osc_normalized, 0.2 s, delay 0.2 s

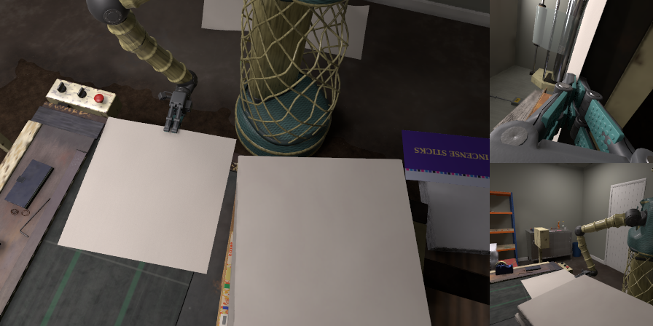R 176 -682 2, 77 -63 0, 0 0 -100, 2. Camera 903 -795 1196, -36 22 -91, 48 88 2

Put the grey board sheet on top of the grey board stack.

[0.012, -0.011, 0.096, 0.000, 0.000, 0.000, 1.00]
